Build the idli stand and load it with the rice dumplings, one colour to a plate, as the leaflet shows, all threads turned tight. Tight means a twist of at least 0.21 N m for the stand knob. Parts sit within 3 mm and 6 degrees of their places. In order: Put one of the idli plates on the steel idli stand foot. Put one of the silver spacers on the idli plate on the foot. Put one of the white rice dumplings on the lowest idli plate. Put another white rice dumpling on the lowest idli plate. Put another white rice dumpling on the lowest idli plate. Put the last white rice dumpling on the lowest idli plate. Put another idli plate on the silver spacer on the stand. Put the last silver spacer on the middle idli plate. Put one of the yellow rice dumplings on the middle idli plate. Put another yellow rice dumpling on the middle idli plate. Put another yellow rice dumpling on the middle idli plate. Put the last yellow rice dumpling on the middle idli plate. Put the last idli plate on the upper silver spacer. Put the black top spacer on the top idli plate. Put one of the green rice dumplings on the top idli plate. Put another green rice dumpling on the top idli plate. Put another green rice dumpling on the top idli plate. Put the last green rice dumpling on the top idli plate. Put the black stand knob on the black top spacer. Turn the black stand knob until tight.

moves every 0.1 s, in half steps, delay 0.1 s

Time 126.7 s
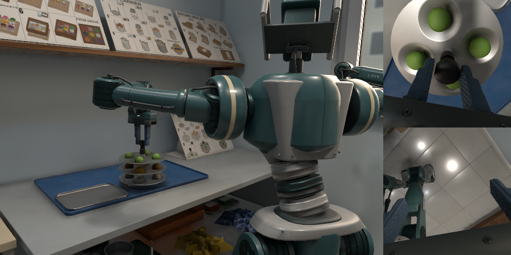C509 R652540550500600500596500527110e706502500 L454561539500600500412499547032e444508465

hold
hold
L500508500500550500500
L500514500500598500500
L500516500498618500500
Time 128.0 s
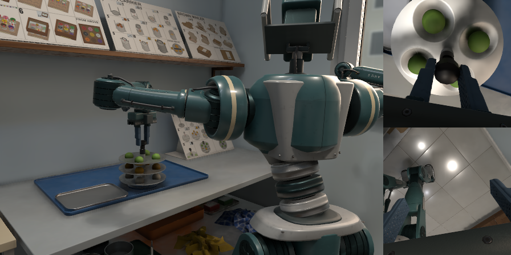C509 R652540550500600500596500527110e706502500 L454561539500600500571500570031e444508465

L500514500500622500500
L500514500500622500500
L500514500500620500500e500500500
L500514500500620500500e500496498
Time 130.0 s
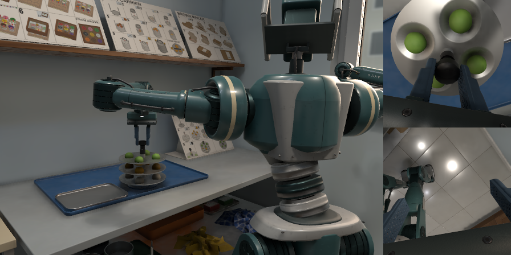C509 R652540550500600500596500527110e706502500 L454561539500600500400500494031e443510465

L500514500500500500510
hold
hold
hold
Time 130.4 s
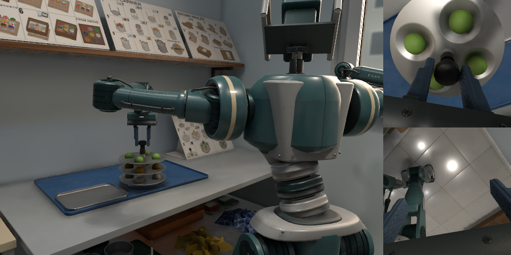C509 R652540550500600500596500527110e706502500 L454563539500600500400500494039e443510465

L500496500500492500500
L500492500500452500500
L500488500500408500500
L500492500498386500500
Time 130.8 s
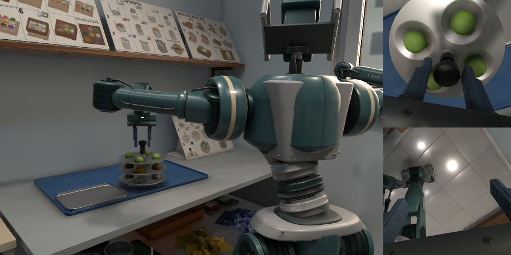C509 R652540550500600500596500527110e706502500 L454563539500600500402500480041e443510465

L500498500498380500500
L500500500500380500500e500494498
L500500500500380500500
L500500500500380500500
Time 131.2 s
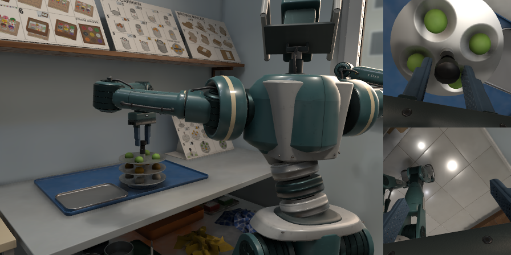C509 R652540550500600500596500527110e706502500 L454561539500600500442500418041e444510465

L500502500500380500500
L500502500500380500500
L500500500500380500500e500496498
L500500500500380500500
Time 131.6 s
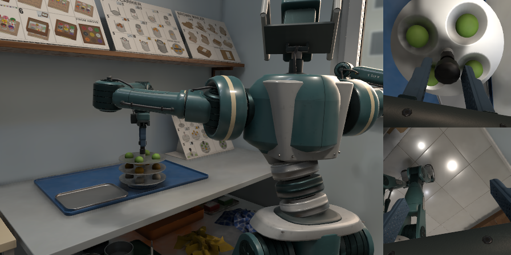C509 R652540550500600500596500527110e706502500 L454562539500600500537500407041e443510465

L500500500500380500500
L500500500500382500500
L500500500500380500500e500494498
L500500500500380500500
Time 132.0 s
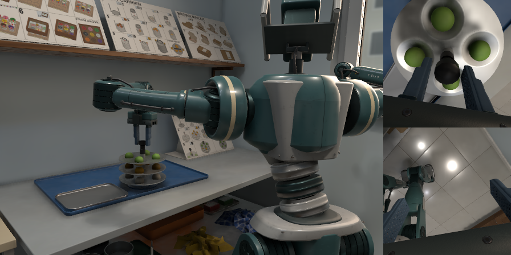C509 R652540550500600500596500527110e706502500 L454561539500600500595500470041e444510465

L500500500500380500500
L500500500500380500500
L500500500500380500500
L500500500500382500500e500496498
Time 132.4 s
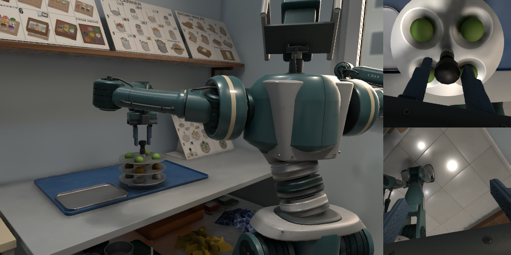C509 R652540550500600500596500527110e706502500 L454561539500600500583500556041e444509465

L500500500500382500500
L500500500500380500500
L500502500498380500500e500498500
L500500500500380500500
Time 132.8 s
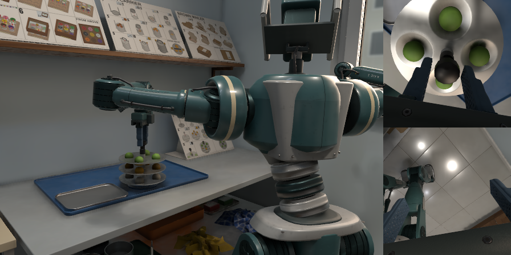C509 R652540550500600500596500527110e706502500 L454561539500600500521500598041e444509465

L500498500500380500500
L500500500500380500500e500496498
L500502500500388500460
L500500500500430500500
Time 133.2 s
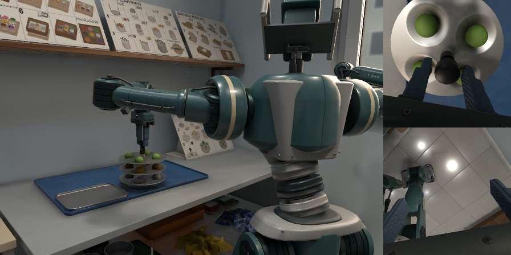C509 R652540550500600500596500527110e706502500 L454561539500600500429500571041e444508465

L500500500500474500500
hold
hold
hold
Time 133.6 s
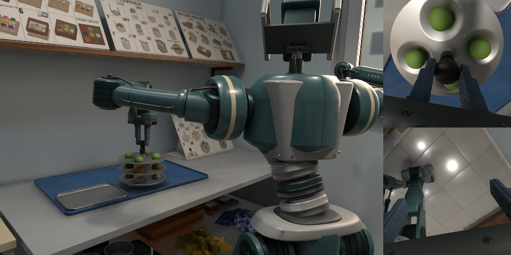C509 R652540550500600500596500527110e706502500 L454562539500600500411500545031e444508465

L500506500500550500500
L500512500500598500500
L500514500500618500500e500500500
L500514500500620500500e500498498
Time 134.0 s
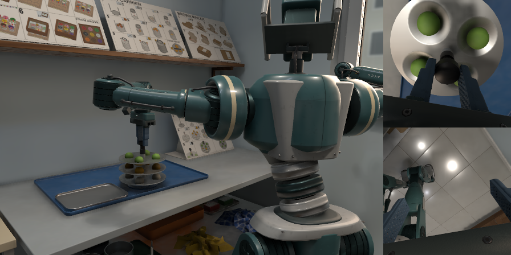C509 R652540550500600500596500527110e706502500 L454562539500600500431500573030e444509465

L500514500500622500500
L500514500500622500500
L500514500500622500500
L500514500500622500500
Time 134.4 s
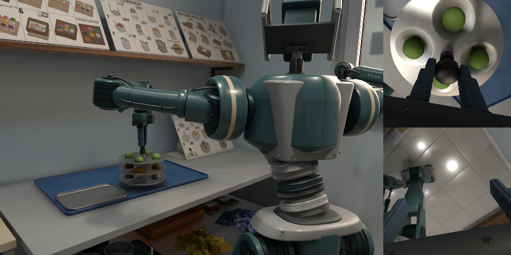C509 R652540550500600500596500527110e706502500 L454562539500600500523500597030e444508465

L500514500500622500500e500500500
L500514500500622500500
L500514500500622500500
L500514500500620500500
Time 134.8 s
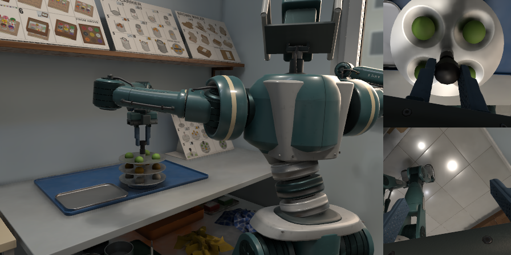C509 R652540550500600500596500527110e706502500 L454562539500600500590500543031e444509465

L500514500500620500500
L500514500500622500500e500500500
L500514500498622500500e500498500
L500514500498622500500e500500500
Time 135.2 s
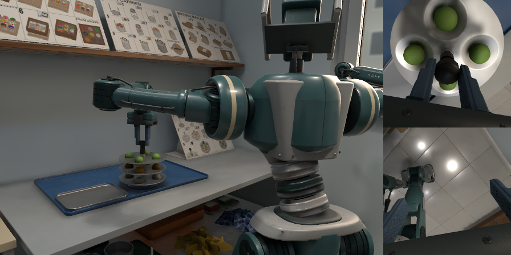C509 R652540550500600500596500527110e706502500 L454562539500600500591500457030e444509465

L500514500500622500500
L500514500500622500500
L500512500500622500500
L500512500500622500500
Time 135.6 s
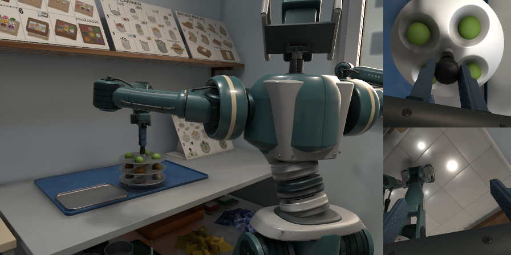C509 R652540550500600500596500527110e706502500 L454562539500600500524500403030e444509465

L500512500500620500500e500500500
L500512500500620500500e500500500
L500512500500622500500e500502500
L500512500500622500500e500502500
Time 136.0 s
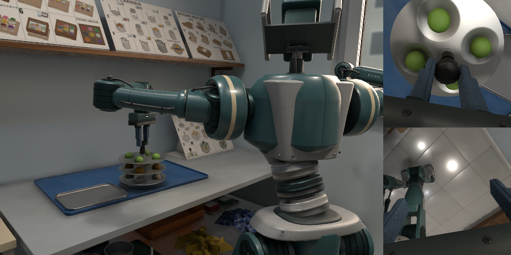C509 R652540550500600500596500527110e706502500 L454562539500600500440500420030e444509465

L500512500500622500500e500500500
L500512500500614500500
L500512500500572500500
L500512500500528500500
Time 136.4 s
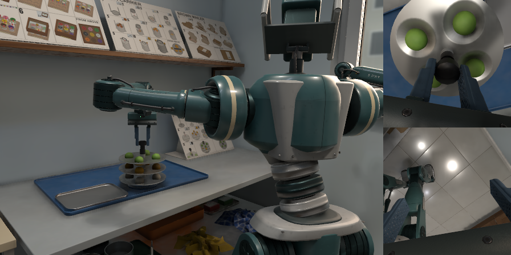C509 R652540550500600500596500527110e706502500 L454562539500600500401500489030e444509465

hold
hold
L500512500500500500510
hold
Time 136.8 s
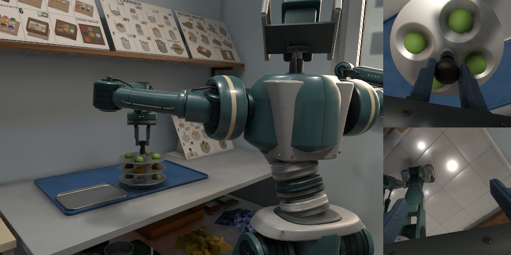C509 R652540550500600500596500527110e706502500 L454562539500600500400500494030e444510465

hold
hold
L500498498500492500500
L500494500500452500500
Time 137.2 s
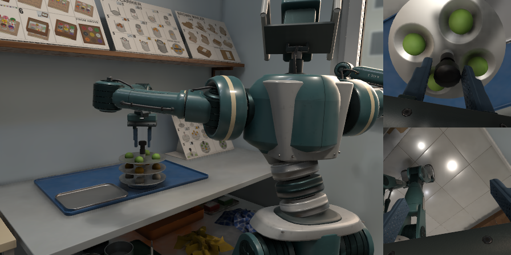C509 R652540550500600500596500527110e706502500 L454563539500600500400500494040e443510465

L500490502500408500500
L500492500500384500500
L500496500500380500500e500494498
L500500500500380500500
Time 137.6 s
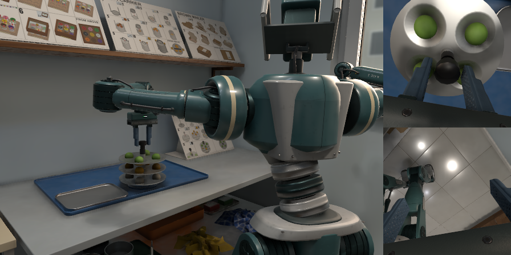C509 R652540550500600500596500527110e706502500 L454562539500600500426500433040e443510465

L500500500500380500500
L500500500500380500500
L500500500500380500500
L500500500500380500500e500496498
